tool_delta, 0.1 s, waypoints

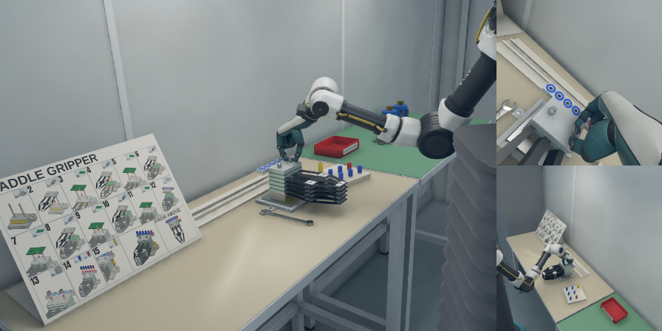R 99 415 1245, 1 100 1, -83 0 55, 9, tips 15 31 124, 16 63 125, 7 45 64, -10 42 57, -22 42 51. Base. Camera 1394, -2 33 94, 100 7 0

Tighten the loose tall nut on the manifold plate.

R500500500500501440501t500500500i500500500m500497506r500497504l501498505 B500500500
